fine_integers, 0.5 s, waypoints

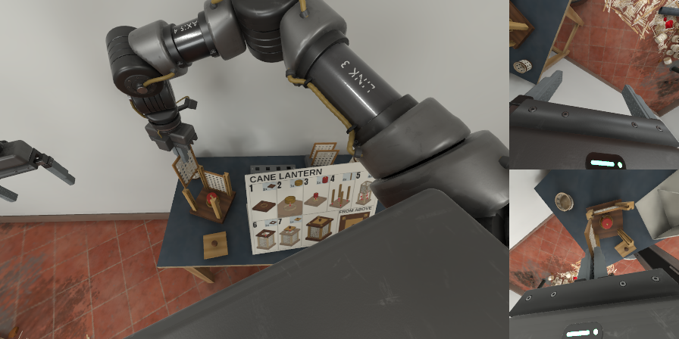R 536 15 270, 1 0 -100, -67 -74 0, 3. L 540 340 311, 0 0 -100, 2 100 0, 110. Base. Camera 118 -29 711, 54 -24 -81, -40 -92 0
53590,1484,27033,-29313,11263,-84,314,54023,34004,31107,355,31409,-54,11000,0,0,0

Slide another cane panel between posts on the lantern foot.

53616,1535,26107,-29316,11259,-89,14,54006,34020,31114,355,31406,-53,11000,-3,0,1
